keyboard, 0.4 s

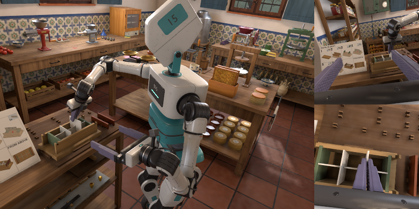R -408 709 1098, -36 90 24, 55 0 84, 3. L -128 504 680, -82 9 57, 57 2 82, 128. Base. Camera 853, 5 46 89, 99 -10 0

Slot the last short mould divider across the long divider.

R> f25 x3
